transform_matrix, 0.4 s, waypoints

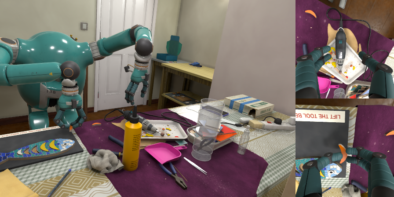R 559 -57 34, 1 0 -100, -8 100 0, 6, tips 0 -13 129, 12 10 131, -12 10 131. L 590 227 145, -18 8 -98, -33 93 13, 69, tips 0 44 145, 12 -43 147, -12 -42 147. Base. Camera 1338 -272 450, -76 57 -32, 57 82 11
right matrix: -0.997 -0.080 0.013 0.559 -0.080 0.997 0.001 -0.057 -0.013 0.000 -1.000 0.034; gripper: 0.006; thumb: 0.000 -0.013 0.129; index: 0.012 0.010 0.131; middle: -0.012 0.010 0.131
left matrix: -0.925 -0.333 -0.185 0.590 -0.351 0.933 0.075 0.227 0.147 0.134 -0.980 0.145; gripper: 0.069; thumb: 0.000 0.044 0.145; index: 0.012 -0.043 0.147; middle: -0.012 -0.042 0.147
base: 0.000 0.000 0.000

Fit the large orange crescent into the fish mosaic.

right matrix: -0.789 0.614 0.018 0.577 0.614 0.789 0.001 -0.089 -0.013 0.012 -1.000 0.039; gripper: 0.000; thumb: 0.000 -0.010 0.127; index: 0.012 0.008 0.129; middle: -0.012 0.006 0.129
left matrix: -0.922 -0.341 -0.187 0.590 -0.359 0.931 0.073 0.228 0.149 0.135 -0.980 0.145; thumb: 0.000 0.043 0.145; middle: -0.012 -0.043 0.147
